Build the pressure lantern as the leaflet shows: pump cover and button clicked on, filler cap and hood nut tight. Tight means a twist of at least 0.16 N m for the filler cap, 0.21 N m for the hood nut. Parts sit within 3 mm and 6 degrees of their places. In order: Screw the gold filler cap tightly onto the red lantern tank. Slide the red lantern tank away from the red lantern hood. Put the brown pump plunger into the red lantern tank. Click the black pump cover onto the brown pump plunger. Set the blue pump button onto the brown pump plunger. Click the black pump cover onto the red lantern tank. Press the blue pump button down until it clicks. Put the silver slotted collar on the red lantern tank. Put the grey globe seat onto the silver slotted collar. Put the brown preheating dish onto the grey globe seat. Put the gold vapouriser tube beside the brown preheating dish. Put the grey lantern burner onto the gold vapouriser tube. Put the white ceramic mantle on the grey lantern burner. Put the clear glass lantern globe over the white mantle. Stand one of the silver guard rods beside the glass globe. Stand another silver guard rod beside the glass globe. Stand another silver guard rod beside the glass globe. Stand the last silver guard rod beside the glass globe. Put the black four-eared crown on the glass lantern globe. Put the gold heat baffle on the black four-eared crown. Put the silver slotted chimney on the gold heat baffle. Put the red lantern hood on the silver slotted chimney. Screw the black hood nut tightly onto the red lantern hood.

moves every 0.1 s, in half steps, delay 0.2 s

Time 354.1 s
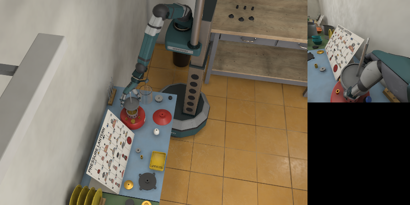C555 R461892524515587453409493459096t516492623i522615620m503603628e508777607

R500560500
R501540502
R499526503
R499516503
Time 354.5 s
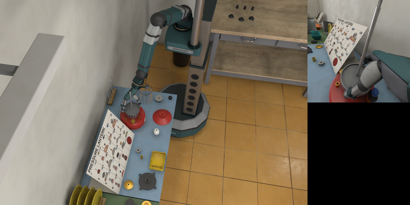C555 R461906524515587452409493459096t516491623i522615620m503603628e504788602

hold
R500502500
hold
hold
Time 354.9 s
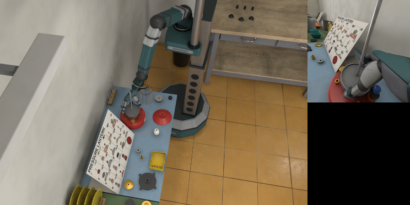C555 R461909524514587452409493459096t516491623i522615620m503603628e504792601

Rt497495499m500509499
Rt497498500m500514497
Rt498503501m500514496
Rt499498499m500514495
Rt500496499m501513495
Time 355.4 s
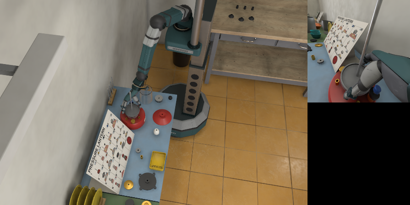C555 R461909524514587452409493459096t514489623i522615620m503610627e504792601

Rt501500501m501509497
Rt501499500m501506498
hold
Rt500499500
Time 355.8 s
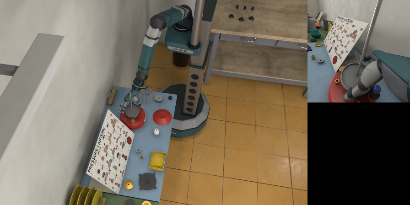C555 R461909524515587452409493459096t514487622i522615620m503626621e504792601

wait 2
Rt500501500
R501498502
R501488502
R499476503
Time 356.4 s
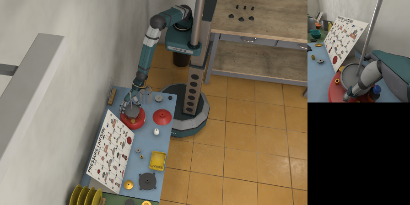C555 R461909524515587452409493459096t514487623i522615620m504628620e504792601

R498462510499502498500t500501501
R495456522498506496500
R478464537496514493500
R459478547494520492500t500499500
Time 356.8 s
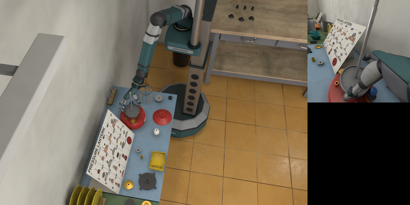C555 R460904525514586452408493461096t514488623i522615620m504628620e504788602

R440480536494522492500t500499500
R432478520495518494500
R443480506496514496500
R461490502
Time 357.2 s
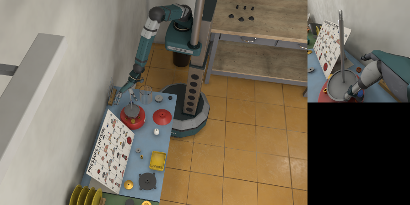C555 R451898533512584446404497473096t514488623i522615620m504629620e502783607

R480496501500504500500
R492498502
hold
R498500501
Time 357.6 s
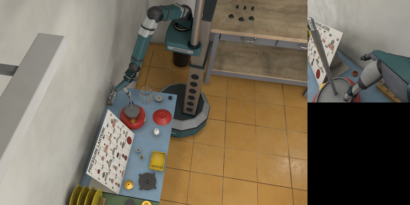C555 R445896533511583445402498478096t514488623i522615620m504629620e499783609

R498500501
R500500500500500500500i499500500m500492502
Ri497497501m500459504
Rt501500500i495493503m501426483
Ri495491503m502428456
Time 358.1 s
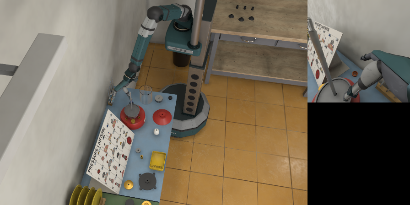C555 R444896533511583445402498478096t514488623i522615620m504627621e499783609

Rm502457455
hold
hold
Ri499500500m500500494
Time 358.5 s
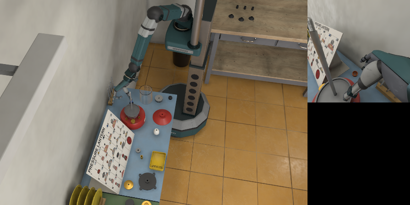C555 R444896533511583445402498478073t515488623i516606623m505546586e499783609

hold
hold
hold
hold
